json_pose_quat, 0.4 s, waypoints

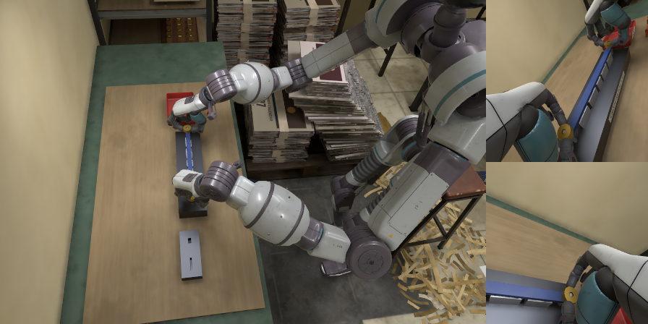R 761 -139 83, 0 0 -100, 92 -40 0, 11, tips 22 35 133, 27 79 136, 9 54 83. L 771 150 83, 0 0 -100, -76 65 0, 11, tips 24 -36 133, 27 -80 136, 9 -54 82. Camera 774 793 1126, -14 -59 -80, -99 16 6
{"right": {"position": [0.761, -0.139, 0.083], "rotation": [0.000, 0.836, 0.548, 0.001], "gripper": 0.011, "thumb": [0.022, 0.035, 0.133], "index": [0.027, 0.079, 0.136], "middle": [0.009, 0.054, 0.083]}, "left": {"position": [0.771, 0.150, 0.083], "rotation": [0.001, -0.416, 0.909, -0.001], "gripper": 0.011, "thumb": [0.024, -0.036, 0.133], "index": [0.027, -0.080, 0.136], "middle": [0.009, -0.054, 0.082]}}

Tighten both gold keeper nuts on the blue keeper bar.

{"right": {"position": [0.763, -0.140, 0.084], "rotation": [0.003, 0.545, 0.838, 0.006], "gripper": 0.021, "thumb": [0.024, 0.031, 0.133], "index": [0.026, 0.084, 0.135], "middle": [0.008, 0.054, 0.091]}, "left": {"position": [0.770, 0.150, 0.083], "rotation": [0.003, -0.746, 0.665, -0.002], "gripper": 0.020, "thumb": [0.024, -0.031, 0.134], "index": [0.025, -0.083, 0.135], "middle": [0.009, -0.054, 0.090]}}
